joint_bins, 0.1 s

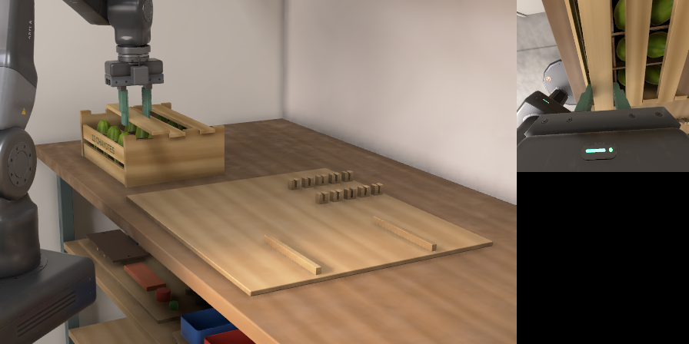R joints -8 24 91 0 64 -43, 501 -8 129, 0 -1 -100, 77 -64 0, 35. Torso joints 381. Camera -1004 -939 505, 88 38 -27, 40 -92 1

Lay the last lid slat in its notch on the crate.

126 129 127 128 129 128 0 128
